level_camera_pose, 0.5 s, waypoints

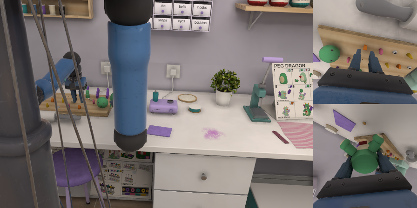R -164 506 1157, -43 46 78, -62 48 -62, 72. L -376 553 1221, 0 98 17, -100 0 5, 26. Base. Camera 626, 1 42 91, 100 -4 0
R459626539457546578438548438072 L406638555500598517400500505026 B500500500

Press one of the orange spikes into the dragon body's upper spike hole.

R459626539457545578438548438062 L406646555501599517400500504026
